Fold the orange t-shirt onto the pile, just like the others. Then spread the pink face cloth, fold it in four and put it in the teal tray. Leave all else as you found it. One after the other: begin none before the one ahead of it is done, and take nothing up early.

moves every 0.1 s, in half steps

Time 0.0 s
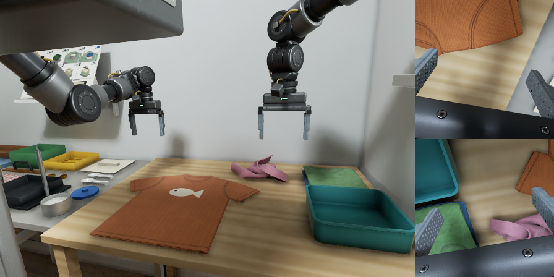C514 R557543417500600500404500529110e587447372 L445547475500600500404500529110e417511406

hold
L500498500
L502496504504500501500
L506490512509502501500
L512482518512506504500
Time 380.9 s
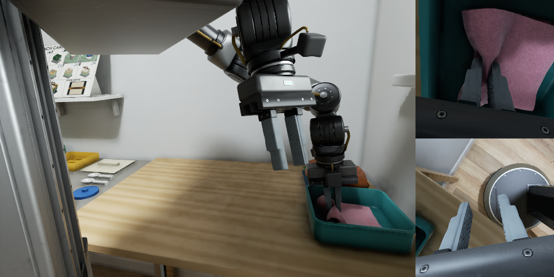C514 R532531331512594469414494449033e573432345 L584588392513599496595486472009e532489428

L492510501503500507500
L493508503501500506500
L493510503501500506500
L494510501501500506500
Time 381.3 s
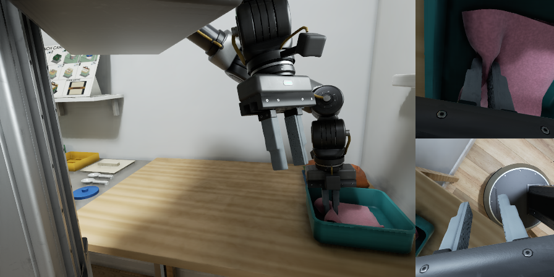C514 R532531331512594469414494449033e573432345 L582590392509600497595490471009e532490425

L496508499502500504500
L497506500
hold
hold
L500500500500502503507
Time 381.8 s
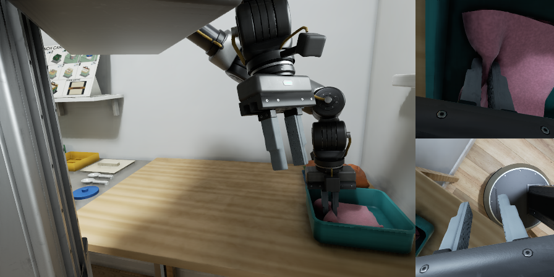C514 R532531331512594469414494449033e573432345 L582591392508600498595492471009e533490423

L502500501499502504512
L502498501
L501496498500500503506
L503494500502500504500
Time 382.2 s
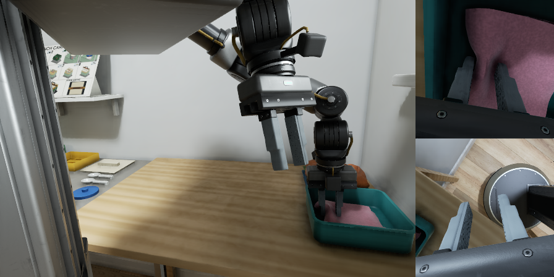C514 R532531331512594469414494449033e573432345 L582590392506600497595494470027e534489422

L503494500502500504506
L500492500
L501490498500500503500
L503484500
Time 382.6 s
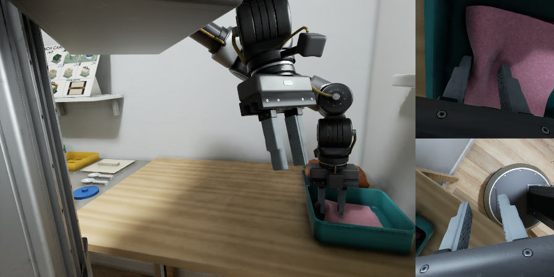C514 R532531331512594469414494449033e573432345 L583589392503600499595497470033e535488420

L501478498
L500474500
L500472500
L499468502
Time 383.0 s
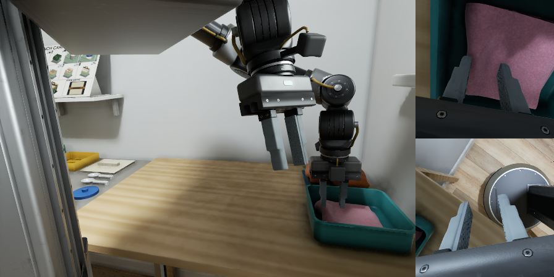C514 R532531331512594469414494449033e573432345 L583583392503600499595497470033e536486423

L500464500500500500507e507478517
L502464501e507476517
L502464501498500499511
L502464501500500497500
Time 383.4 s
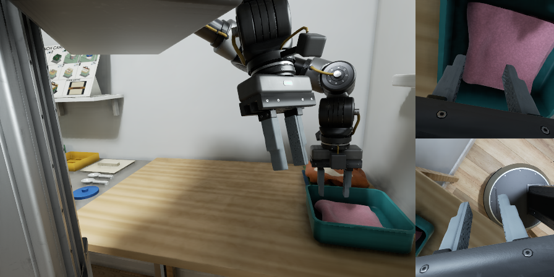C514 R532531331512594469414494449033e573432345 L583575392504600498595496470048e537481427

L502466501500500497507
L502468504
L504470505498500499505
L502474504
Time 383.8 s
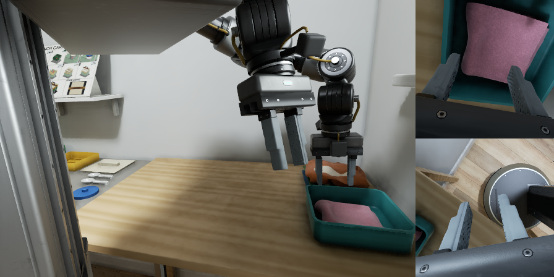C514 R532531331512594469414494449033e573432345 L584568393506600498595494470060e537478431

L500478503500500497500
L502486501
L502496501500500500500
L500500500
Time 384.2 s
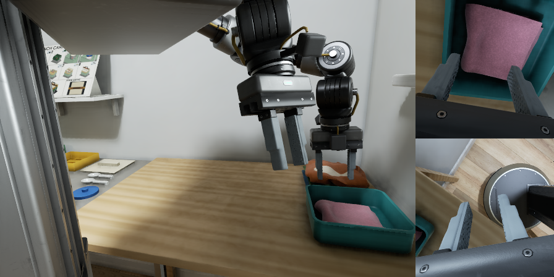C514 R532531331512594469414494449033e573432345 L584565393507600497595493471060e537477433

hold
R500500500500500500507 L497498500500500500504
L489488505
R500500500500500500510 L477478511500502500509e495482531
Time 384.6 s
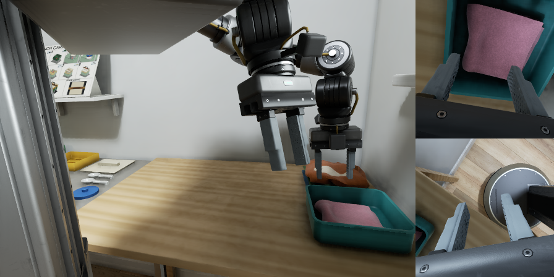C514 R532531331512594469414494449040e573432345 L583564394506600497595493471060e536476435

L470472515501502498500e494470540
R498498499500500500507 L465470515501502498506e493466541
R498500499 L462466515e493458544
R500500500500500500506 L458466517498502499507e493454544
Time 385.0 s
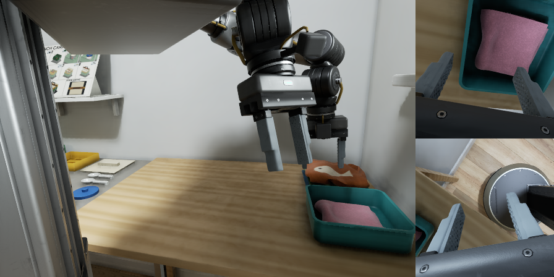C514 R532531331512594469414494449053e573432345 L576557397508600498595492469075e535469444

L454468519e489458544
R500500500500500500506 L452470520500502500508e488456541
L447472519500502500500e484464540
R498500499500500500507 L446474518500502500503e478478541
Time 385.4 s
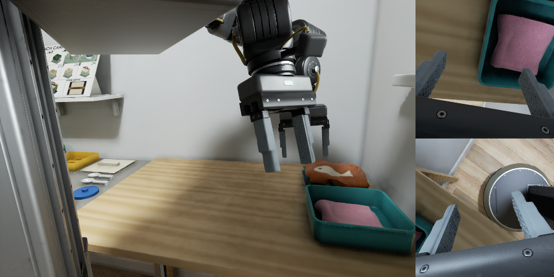C514 R532531331512594469414494449065e573432345 L565550401509600497594490468090e532460453

L443478518e480478535
R500500500500500500506 L440482519500502503504e485464531
L439482520501504506500
R500500500500500500506 L437484519503504507503
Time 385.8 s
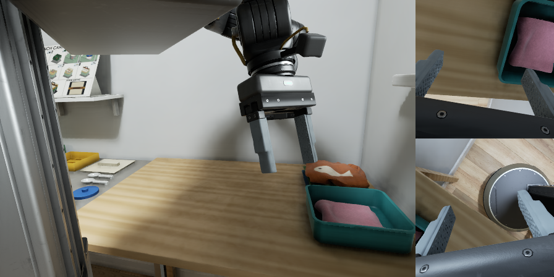C514 R532531331512594469414494449078e573432345 L552546406508600497594491466097e528454460

L437484519501502506500e481480526
R500500500500500500507 L437486519501502506503e487468522
L437488519501502506500e487470518
R500500500500500500506 L438490518502502504500e484486518
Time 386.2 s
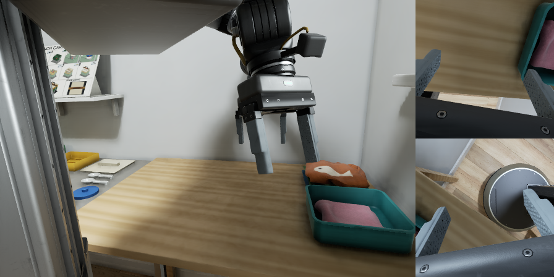C514 R532531331512594468414494449091e573432345 L538543410505600498593495464103e525448465

L443492518502502504500
R500498500500500500506 L446492518501502506505
L450494516501502506500
R498500499500500500507 L451496514502502504500
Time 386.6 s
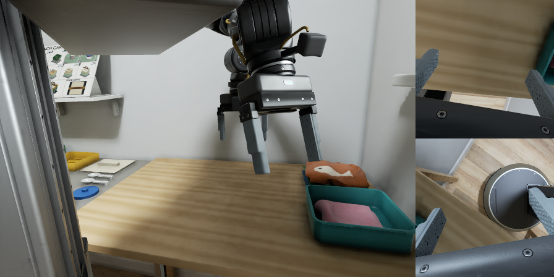C514 R532531331512594468414494449103e573432345 L526541414502600499593498463108e520448470

L454498514502502504500
L462500512
L478500507
hold
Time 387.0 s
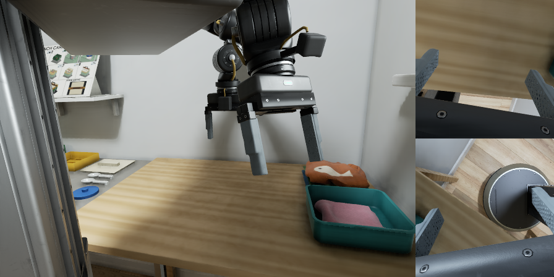C514 R532531331512594468414494449110e573432345 L518541416500600500593500462108e517449472

L500500500
hold
hold
R500500500
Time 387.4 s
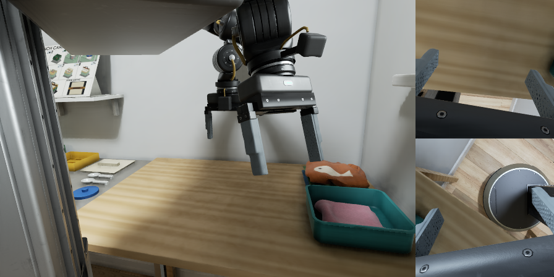C514 R532531331512594468414494449110e573432345 L518541416500600500593500462108e517449472

hold
hold
hold
hold
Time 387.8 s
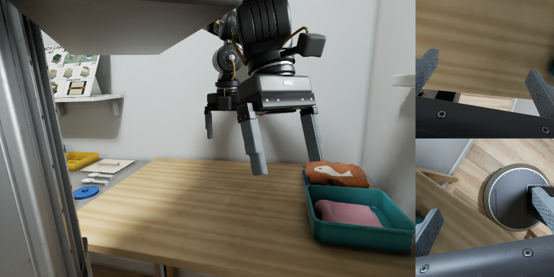C514 R532531331512594468414494449110e573432345 L518541416500600500593500462108e517449472

hold
hold
hold
hold
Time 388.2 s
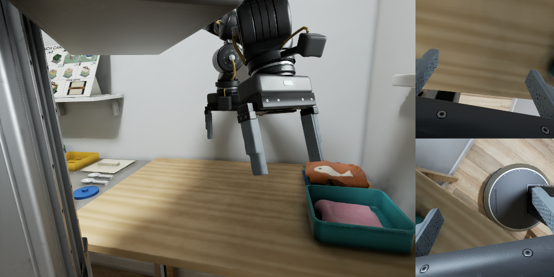C514 R532531331512594468414494449110e573432345 L518541416500600500593500462108e517449472

done
